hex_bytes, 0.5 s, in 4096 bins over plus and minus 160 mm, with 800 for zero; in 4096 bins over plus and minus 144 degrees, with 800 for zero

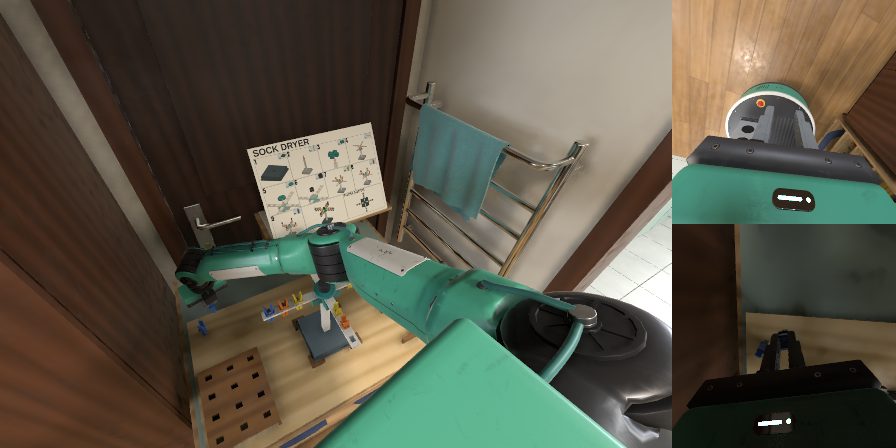R -372 749 498, -17 97 18, 75 1 66, 11. L -288 953 -367, 0 100 0, -63 0 77, 30. Base. Head -38 42. Camera 1657, 0 66 75, 100 0 0

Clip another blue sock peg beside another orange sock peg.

535B843EC7F0801843EEC7FB7FE7FD800800800BA3800800800800800
